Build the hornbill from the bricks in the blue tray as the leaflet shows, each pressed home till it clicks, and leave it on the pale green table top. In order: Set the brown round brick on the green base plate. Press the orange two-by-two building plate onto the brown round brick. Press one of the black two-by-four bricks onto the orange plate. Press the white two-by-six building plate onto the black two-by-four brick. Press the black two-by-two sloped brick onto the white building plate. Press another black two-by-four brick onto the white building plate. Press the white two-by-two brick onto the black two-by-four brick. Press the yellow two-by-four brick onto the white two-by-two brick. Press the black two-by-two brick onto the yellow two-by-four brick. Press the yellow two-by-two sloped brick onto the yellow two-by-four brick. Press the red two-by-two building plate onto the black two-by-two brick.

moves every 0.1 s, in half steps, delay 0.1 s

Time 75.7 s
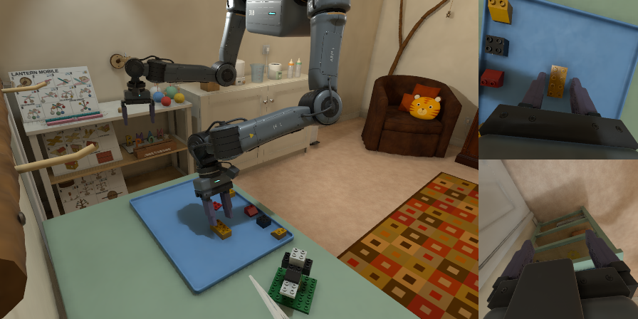C527 R402607540498600493590505544094e486563580 L492633418523593472422500437044e559560452

L500528500500502500500
L500530500
L500524500
L500516500
L500508500
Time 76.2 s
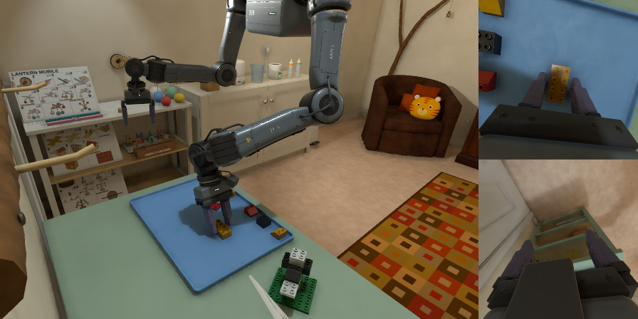C527 R402607540498600493590505544094e486563580 L492640418523593472421500438044e558558447

hold
L500500500
L500500500500500500473
hold
hold
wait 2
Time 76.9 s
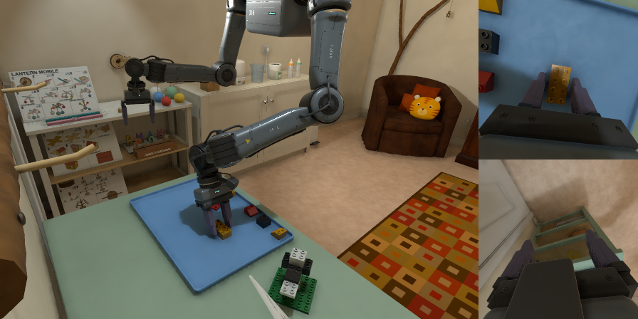C527 R402607540498600493590505544094e486563580 L492641418523593472421500438042e558557446

hold
hold
hold
L500496500
L502480499
L505460496500504500500
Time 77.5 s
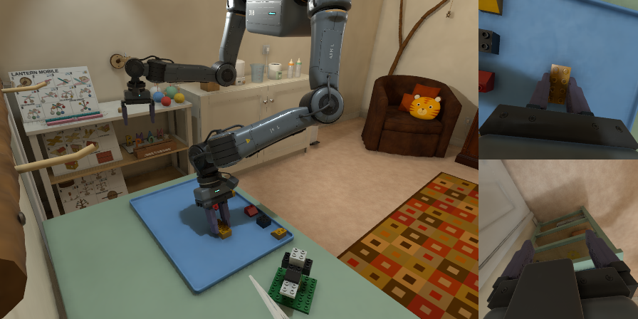C527 R402607540498600493590505544094e486563580 L492640418522593472421500438031e558557446

L518440484500512500500
L532428469500522500500
L545432454499528498500
L552442449499534498500
L553454448499536498500e555496507
